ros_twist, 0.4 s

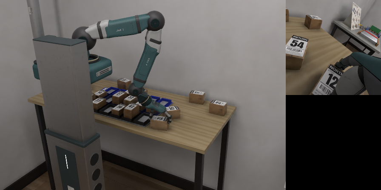R 289 -276 53, 24 8 -97, 29 -96 -1, 94, tips 17 -7 125, 21 103 125, 5 100 125. Base. Camera -978 -1007 851, 76 50 -40, 54 -84 -3

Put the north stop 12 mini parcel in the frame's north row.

twist: {linear: {x: 0.015, y: 0.022, z: 0.118}, angular: {x: 0.00, y: 0.02, z: 0.08}}
gripper: {position: 0.077}
thumb: {thumb_x: 0.005, thumb_y: 0.000, thumb_z: 0.002}
index: {index_x: -0.001, index_y: -0.003, index_z: 0.000}
middle: {middle_x: 0.000, middle_y: 0.000, middle_z: 0.000}
cmd_vel: {linear: {x: 0.000, y: 0.000}, angular: {z: 0.000}}
